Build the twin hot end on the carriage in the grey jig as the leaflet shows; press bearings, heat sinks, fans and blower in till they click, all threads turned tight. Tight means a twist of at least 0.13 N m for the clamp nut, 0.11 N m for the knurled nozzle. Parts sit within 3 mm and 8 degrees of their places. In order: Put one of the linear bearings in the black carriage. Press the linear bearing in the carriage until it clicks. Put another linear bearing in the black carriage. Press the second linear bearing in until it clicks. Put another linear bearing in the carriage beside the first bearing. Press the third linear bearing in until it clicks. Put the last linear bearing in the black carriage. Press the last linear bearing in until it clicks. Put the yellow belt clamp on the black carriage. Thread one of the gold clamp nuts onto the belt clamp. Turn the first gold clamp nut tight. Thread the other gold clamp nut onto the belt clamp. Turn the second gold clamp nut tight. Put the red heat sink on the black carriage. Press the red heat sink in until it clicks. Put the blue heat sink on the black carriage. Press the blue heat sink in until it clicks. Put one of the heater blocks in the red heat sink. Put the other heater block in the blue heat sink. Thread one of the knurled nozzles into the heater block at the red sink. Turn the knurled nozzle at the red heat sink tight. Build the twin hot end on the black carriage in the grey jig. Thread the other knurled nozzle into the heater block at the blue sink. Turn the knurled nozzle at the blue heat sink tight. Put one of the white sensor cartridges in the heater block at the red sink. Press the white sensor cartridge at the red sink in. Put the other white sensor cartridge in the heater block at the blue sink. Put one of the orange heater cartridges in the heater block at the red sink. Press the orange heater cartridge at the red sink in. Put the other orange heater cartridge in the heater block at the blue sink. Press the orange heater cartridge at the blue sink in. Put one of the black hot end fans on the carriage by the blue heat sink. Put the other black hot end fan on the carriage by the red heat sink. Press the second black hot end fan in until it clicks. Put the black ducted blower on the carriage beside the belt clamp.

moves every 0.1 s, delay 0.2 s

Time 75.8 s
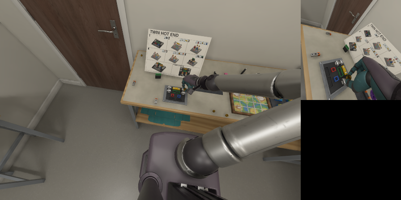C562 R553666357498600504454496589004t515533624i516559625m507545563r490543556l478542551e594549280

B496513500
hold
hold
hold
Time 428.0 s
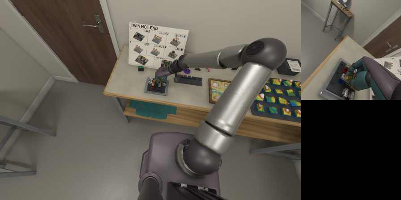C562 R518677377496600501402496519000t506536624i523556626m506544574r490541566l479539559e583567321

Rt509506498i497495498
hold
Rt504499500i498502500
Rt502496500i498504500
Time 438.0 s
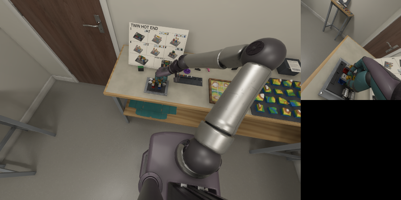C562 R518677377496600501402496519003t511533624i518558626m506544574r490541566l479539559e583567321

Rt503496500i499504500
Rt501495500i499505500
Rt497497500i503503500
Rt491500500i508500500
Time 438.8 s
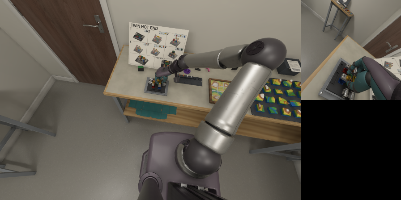C562 R518677377496600501402496519007t505531625i525561626m506544574r490541566l479539559e583567321

Rt506508499i495492498
Rt507505500
Ri497496499
Rt506503500i497497499
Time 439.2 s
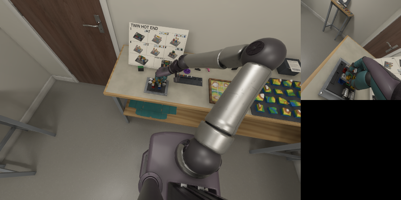C562 R518677377496600501402496519000t504538624i525554625m506544574r490541566l479539559e583567321

Rt507503499i497497498
Rt508503499i496497498
Rt509503498i496497498
Rt509504498i495496498
Rt509505498
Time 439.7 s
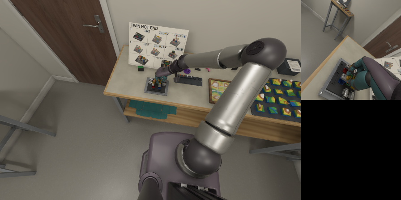C562 R518677377496600501402496519000t506536624i522556625m506544574r490541566l479539559e583567321

Rt508506498i497494498
Rt505500500i498501500
Rt503497500i498503500
Rt502495500i499505500
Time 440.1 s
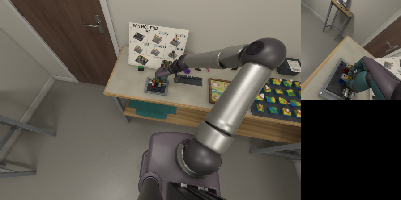C562 R518677377496600501402496519003t513533624i517559626m506544574r490541566l479539559e583567321

Rt499496500i501504500
Rt493499500i506502500
Rt489503500i511497500
Rt487506500i511494500
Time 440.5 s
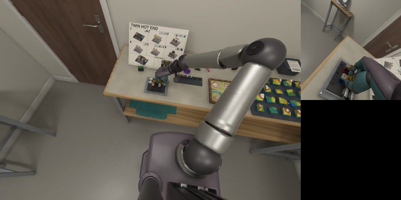C562 R518677377496600501402496519008t516530624i515562626m507544574r490541566l479539559e583567321

Rt492507500i507493500
Rt499508500i501493499
Rt505508499i496492498
Rt507508499i495492498
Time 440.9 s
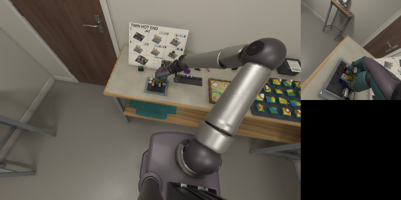C562 R518677377496600501402496519003t502533624i528558626m506544574r490541566l479539559e583567321

Rt507504500i497496499
Rt506503500i497496499
Rt507503499i497497498
Rt508503499i496497498
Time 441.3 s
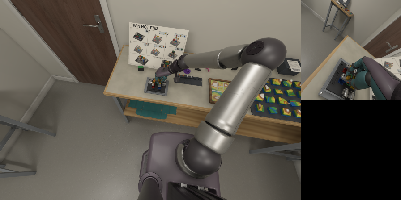C562 R518677377496600501402496519000t505538624i525554625m506544574r490541566l479539559e583567321

Rt509503498i496497498
Rt509504498i495496498
Rt509505498i495495498
Rt508506498
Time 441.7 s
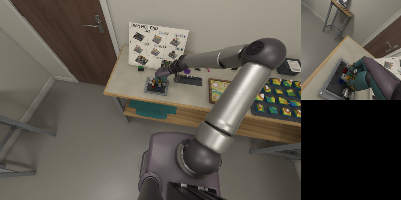C562 R518677377496600501402496519000t507535624i521557625m506544574r490541566l479539559e583567321

hold
Rt503499500i499502500
Rt502496500i499505500
Rt501496500i500505500
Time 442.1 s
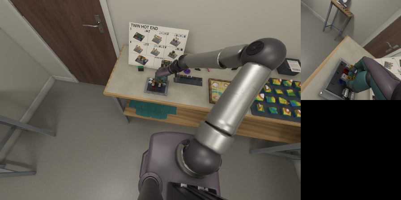C562 R518677377496600501402496519004t514533624i516558626m506544574r490541566l479539559e583567321

Rt496497500i504503500
Rt490501500i509499500
Rt487505500i511495500
Rt490507500i509493500
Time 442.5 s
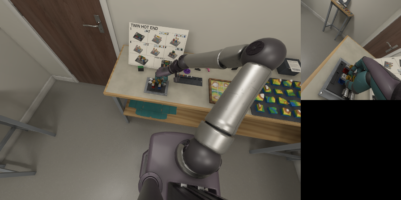C562 R518677377496600501402496519010t515529624i516563626m507544574r490541566l479539559e583567321

Rt497507500i504493500
Rt503508500i498493499
Rt506508499i495492498
Rt507505500i496495499
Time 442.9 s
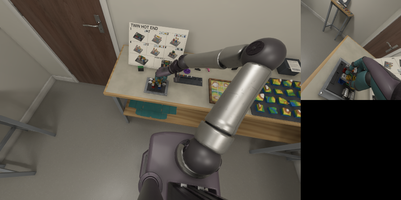C562 R518677377496600501402496519002t502534624i528558626m506544574r490541566l479539559e583567321

Ri497496499
Rt506503499i497496498
R500500499t507503499i496497498
Rt508503499i496497498
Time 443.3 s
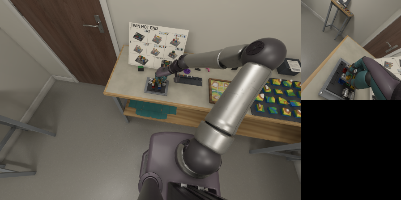C562 R518677377496600501402496519000t505537625i524555626m506544574r490541566l479539559e583567321

Rt509503498i495497498
Rt510504498i496496498
Ri496495498
Rt508507498
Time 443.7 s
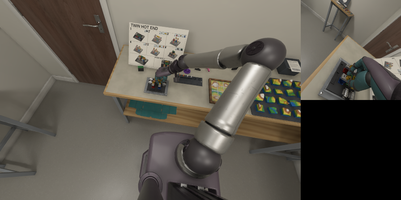C562 R518677377496600501402496519002t509534624i519558626m506544574r490541566l479539559e583567321

Rt504500500i498501500
Rt503497500i499504500
Rt501495500i499505500
Rt498496500i502504500
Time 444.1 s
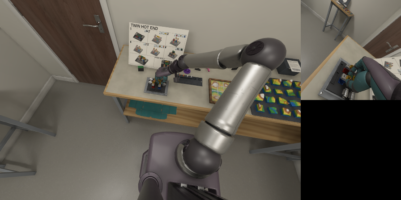C562 R518677377496600501402496519004t514533624i516559626m506544574r490541566l479539559e583567321

Rt492499500i507501500
Rt488504500i511497500
Rt488507500i511494500
Rt494507500i506493500
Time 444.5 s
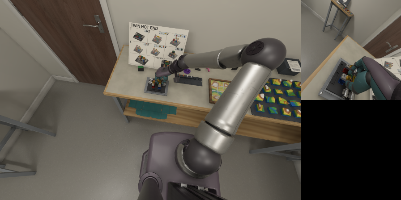C562 R518677377496600501402496519010t511529624i520563626m506544574r490541566l479539559e583567321

Rt500508499i500493499
Rt506508499i496492498
Rt506507499i495492498
Rt506504500i496496499
